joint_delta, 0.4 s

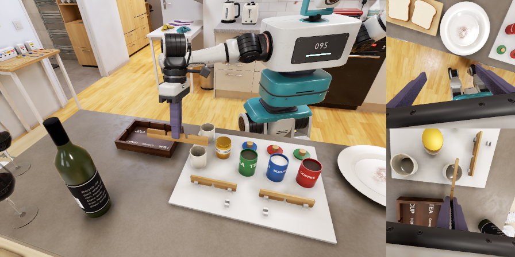R joints 139 102 -112 107 -98 107 -61, 345 -562 1037, 21 -9 -97, 88 -41 23, 5. L joints 142 26 -113 86 -45 97 -127, 421 131 1204, 0 0 -100, 0 -100 0, 128. Torso joints 363. Base. Camera 866 -566 1445, -79 9 -60, 14 99 -5

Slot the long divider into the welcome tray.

R358660705529473490342495 L500500500501499499501500 B500500500
